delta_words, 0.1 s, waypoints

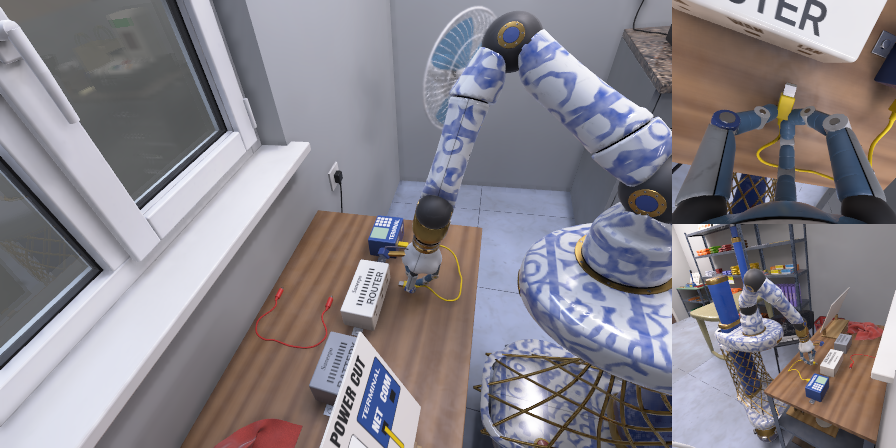R 81 734 575, -16 98 6, 53 4 85, 8, tips 0 -16 145, 7 9 143, -4 7 143. Base. Camera 771, -11 65 75, 99 16 0

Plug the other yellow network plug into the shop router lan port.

R left 10 away 5 tipnear 1 tipright 1 open 6t500523487i479483482m521482480 B500500500
